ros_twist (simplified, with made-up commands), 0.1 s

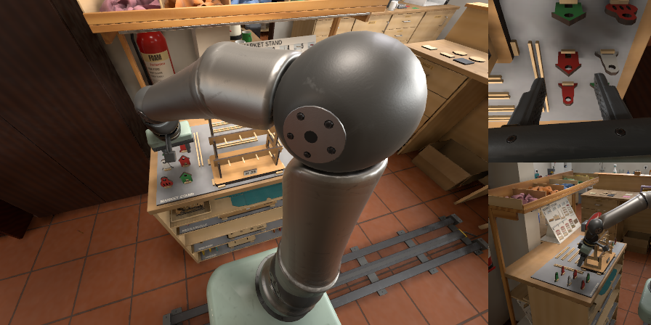R 455 222 127, 32 3 -95, -10 100 -1, 52. Base. Camera 7 129 551, 62 -18 -76, -28 -96 0

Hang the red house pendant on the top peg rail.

twist: {linear: {x: 0.028, y: 0.004, z: -0.115}, angular: {x: -0.05, y: 0.07, z: -0.26}}
gripper: {position: 0.052}
cmd_vel: {linear: {x: 0.000, y: 0.000}, angular: {z: 0.00}}
